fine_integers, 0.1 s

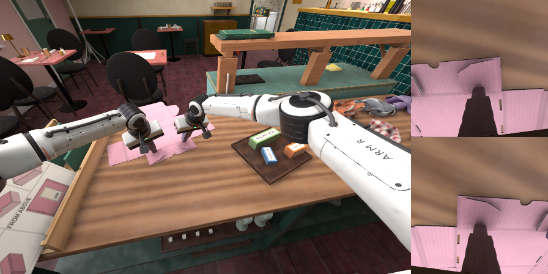R 693 -31 25, 39 25 -89, -29 95 14, 0. L 653 107 24, 36 -3 -93, -29 95 -14, 0. Base. Head -12 42. Camera 151 -18 517, 73 -16 -67, -21 -98 0
69347,-3107,2468,-3489,26724,2853,0,65255,10707,2379,-4461,27393,-1241,0,0,0,0,-2109,7342

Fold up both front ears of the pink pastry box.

69627,-4188,4368,-3486,26737,2843,0,64976,11790,4279,-4465,27396,-1236,48,-8,0,0,-2107,7341
